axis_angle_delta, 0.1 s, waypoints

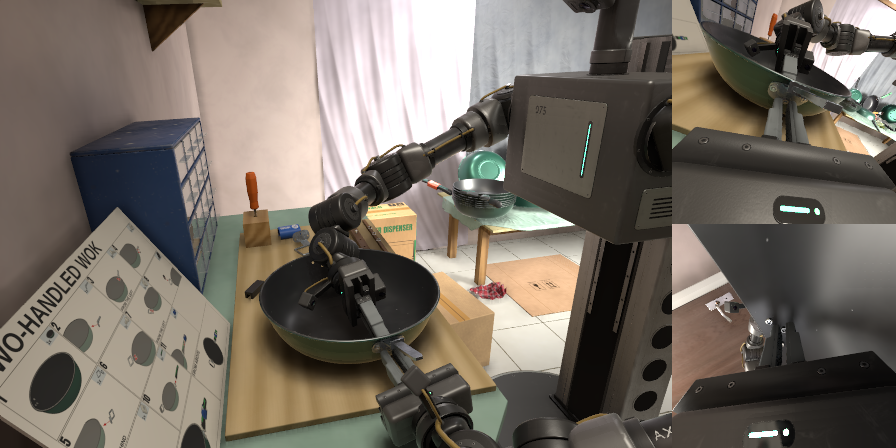R 555 218 75, -18 93 -32, -11 -34 -93, 8. L 548 247 61, 13 -99 -2, -98 -13 18, 7. Base. Camera 700 728 475, -15 -92 -36, -98 18 -5

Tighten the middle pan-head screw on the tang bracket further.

right position: 0.0 0.0 -0.1; rotation: 0.21 -0.91 0.35 0.5; gripper: 0.0
left position: 0.0 -0.1 0.0; rotation: 0.15 -0.93 0.32 3.9; gripper: 0.0
base: 0.0 0.0 0.0
